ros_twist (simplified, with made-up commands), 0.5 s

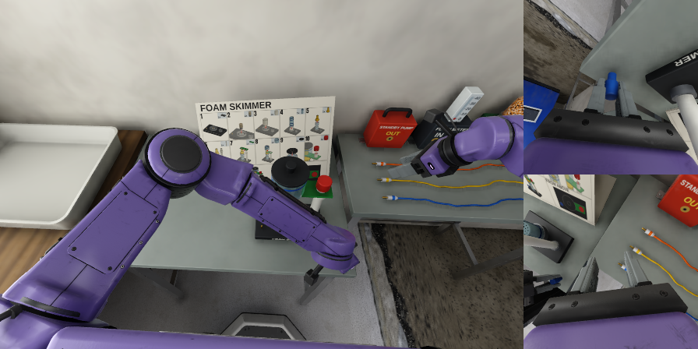R 526 -346 204, 35 31 -88, 68 -73 2, 48. L 344 -206 41, 24 -36 -90, 84 55 0, 22. Base. Head 3 53. Camera 124 3 690, 59 3 -80, 5 -100 0

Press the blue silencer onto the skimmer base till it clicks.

right_twist: {linear: {x: 0.000, y: -0.001, z: 0.000}, angular: {x: 0.00, y: 0.00, z: 0.00}}
right_gripper: {position: 0.048}
left_twist: {linear: {x: 0.010, y: 0.210, z: 0.034}, angular: {x: -0.01, y: -0.01, z: 0.28}}
left_gripper: {position: 0.000}
cmd_vel: {linear: {x: 0.000, y: 0.000}, angular: {z: 0.000}}
head: {pan: 0.00, tilt: 0.00}
